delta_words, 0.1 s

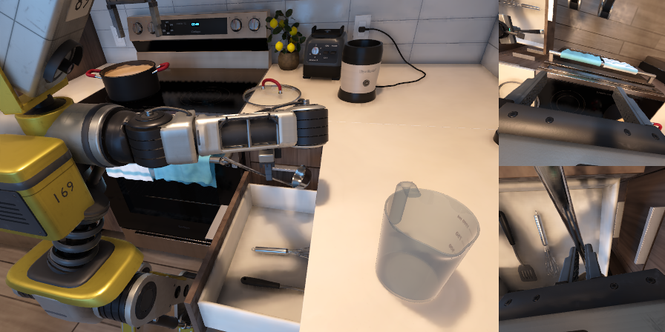R 21 603 799, 3 100 3, 7 -3 100, 12. L -320 147 892, 0 100 0, -97 0 26, 110. Camera 1382, -4 57 82, 100 8 0

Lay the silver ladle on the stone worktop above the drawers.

R left 4 up 54 near 5 ccw 6 tipright 7 close 12 L right 0
